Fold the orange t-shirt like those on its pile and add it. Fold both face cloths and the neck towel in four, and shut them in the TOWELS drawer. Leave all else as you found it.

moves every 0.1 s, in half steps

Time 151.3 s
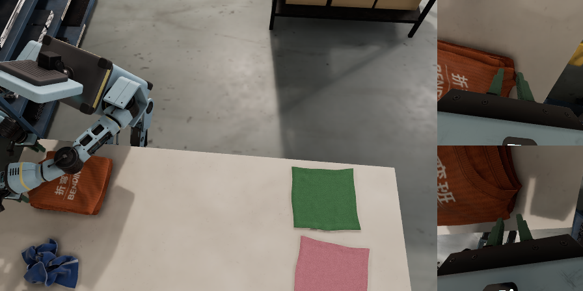C562 R274871437519598498402519510027e203828486 L271871374508600499401508511027e339821401

R462468499502500513500 L506468495501500506500
R461470497503500510503 L513470494500500504504
R460472495501500511500 L522472489500500504500
R457474494501500511503 L525474488502500504500
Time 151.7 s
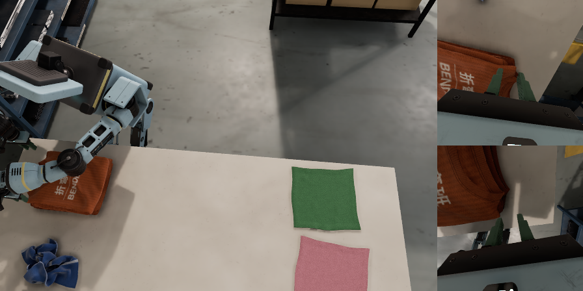C562 R265865437511599498401511510030e201823488 L273864373504600499401504511031e344818397

R454476492501500511500 L531476485502500504500
R451478491501500511500 L536478482500500504500
R455482491501500511500 L539482483500498504500
R460486491502500508500 L537486484
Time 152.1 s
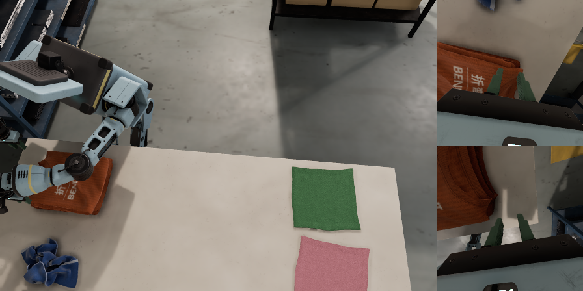C562 R255860435504600499401504510031e200820490 L281860369501600500401501510031e353817392

R468490494501500506500 L530492488501500502500
R477494494500500504500 L521496492
R487498497 L512500496
R497500499501500502500
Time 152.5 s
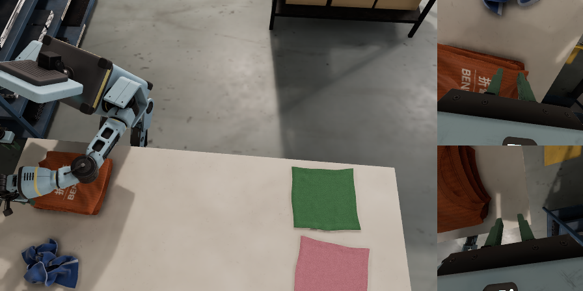C562 R250858434500600500401500510031e200819491 L285859367500600500401500510031e358818389

R500500500 L500500500
hold
hold
B502504506
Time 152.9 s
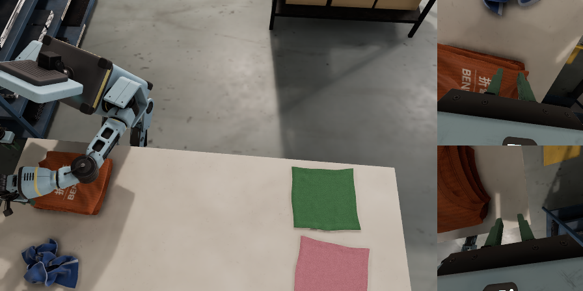C562 R250858434500600500401500510031e200819491 L286859367500600500401500510031e358818389

B506510515
B510517526
B514524536
B516529543
